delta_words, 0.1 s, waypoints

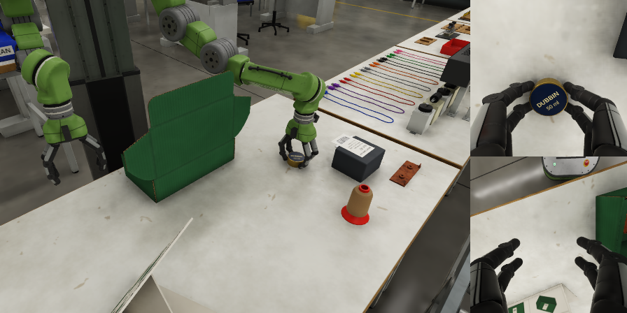R -386 537 649, 8 99 -15, 86 1 51, 90, tips 18 -53 147, 18 53 147, -18 53 147, -18 -54 147. L 219 646 864, 0 100 0, 72 0 -70, 45, tips 18 30 147, 18 -30 146, -18 -30 147, -18 30 147. Base. Camera 663, 2 60 80, 100 -3 0

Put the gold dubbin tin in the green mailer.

R right 0 tipaway 0 open 1t500500499i500500500m500500500r500500500 L right 1 up 19 cw 1 close 17t500484495i500523493m500523493r500478493 B500500500
